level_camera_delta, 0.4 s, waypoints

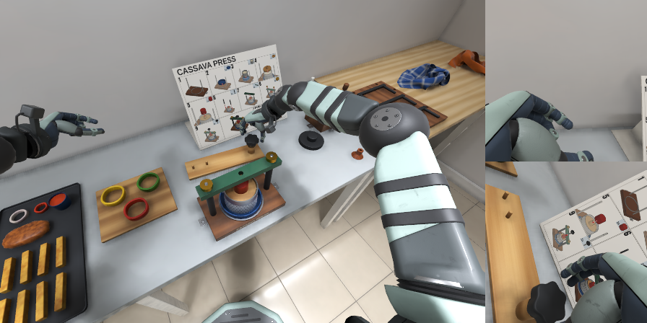R 36 506 537, 0 100 -2, -83 1 56, 63, tips 13 2 104, 20 77 105, 5 77 106, -8 33 55. L -356 336 388, 61 57 54, 66 1 -75, 20, tips 13 -17 105, 13 -62 106, 6 -36 62, -8 -34 55. Base. Head -5 50. Camera 606, 0 77 64, 100 0 0

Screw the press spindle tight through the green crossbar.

R498518500501500499501t500500500i500500500m500500500r500501499 L500500500500501500500t500500500i501500500m500500499r500500499 B500500500 E501500
